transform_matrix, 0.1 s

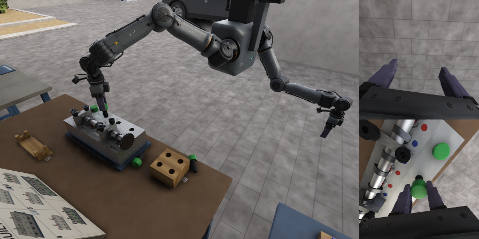R -235 -782 1019, 0 0 -100, -80 60 0, 34. L 614 183 746, 0 0 -100, 0 100 0, 94. Base. Camera 539 -1103 1526, -53 59 -61, 74 67 1
right matrix: -0.598 -0.801 0.001 -0.235 -0.801 0.598 -0.002 -0.782 0.001 -0.002 -1.000 1.019; gripper: 0.034
left matrix: -1.000 0.000 0.000 0.614 0.000 1.000 0.000 0.183 0.000 0.000 -1.000 0.746; gripper: 0.094
base: 0.000 0.000 0.000

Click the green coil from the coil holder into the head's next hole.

right matrix: -0.598 -0.801 0.002 -0.235 -0.801 0.598 -0.002 -0.782 0.001 -0.003 -1.000 1.009; gripper: 0.000
